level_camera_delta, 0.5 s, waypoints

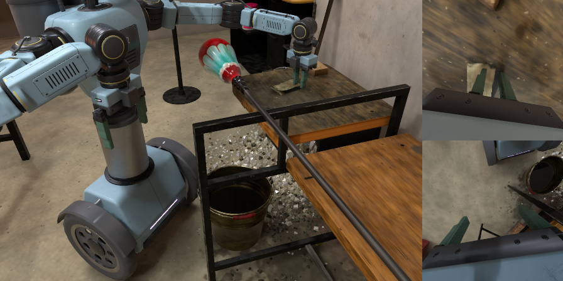R -224 431 696, 0 100 0, 50 0 87, 110. L 305 597 1246, 0 100 1, 54 1 -84, 27. Camera 1230, -3 56 83, 100 6 0

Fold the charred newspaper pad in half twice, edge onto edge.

R501499500500500500500 L502508498501500501487
